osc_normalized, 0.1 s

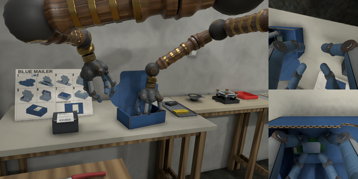R 711 7 23, 5 0 -100, 71 71 4, 45, tips 0 -33 178, 32 -1 177, -1 32 177, -34 1 177. L 682 304 192, 0 -35 -94, -70 67 -24, 61, tips 0 41 179, 41 0 179, 0 -40 179, -41 0 179. Base. Camera -192 643 457, 84 -49 -24, -50 -87 5

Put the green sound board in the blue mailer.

[0.002, 0.002, -0.001, 0.000, 0.000, 0.000, 0.68, 0.000, -0.022, 0.009, 0.038, -0.022, 0.016, -0.022, 0.035, 0.013, -0.038, 0.013, 0.016, 0.000, 0.000, 0.000, 0.000, 0.000, 0.000, 0.37, 0.000, 0.000, 0.000, 0.000, 0.000, 0.000, 0.000, 0.000, 0.000, 0.000, 0.000, 0.000, 0.000, 0.000, 0.000]
